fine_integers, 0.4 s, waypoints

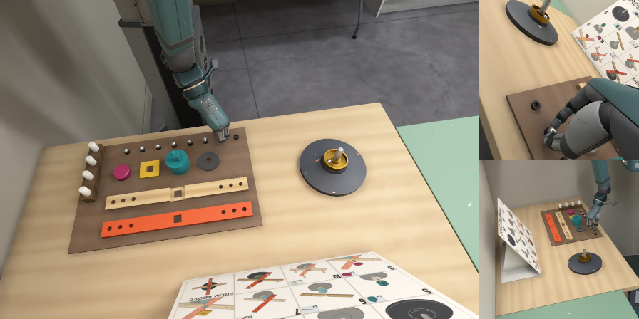R 354 270 24, 0 0 -100, 76 65 0, 2, tips 15 33 124, 16 57 125, 7 44 72. Base. Camera 774 392 605, -51 -9 -86, -9 99 -5
35403,27041,2394,-13207,-28501,-52,247,1516,3282,12387,1626,5676,12535,666,4383,7178,0,0,0

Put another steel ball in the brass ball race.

35986,28679,3941,-12827,-28669,-55,12,1614,4352,12137,1786,4725,12177,668,4393,6706,15,0,-3
